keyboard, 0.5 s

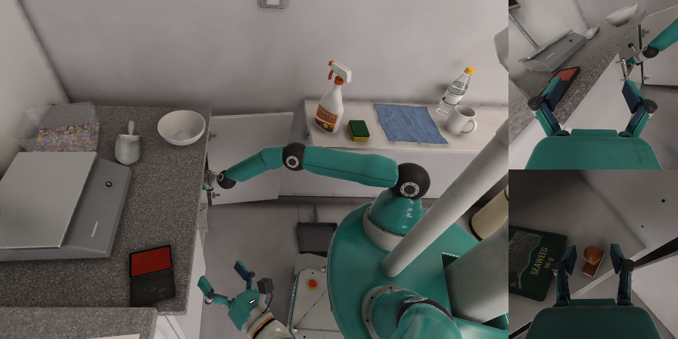R -225 999 788, -73 56 40, 48 0 88, 58. L -46 686 275, -63 7 78, 72 44 54, 96. Camera 1048, 4 76 65, 100 -5 0

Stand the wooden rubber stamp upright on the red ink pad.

R> a3 f1 w2 x40
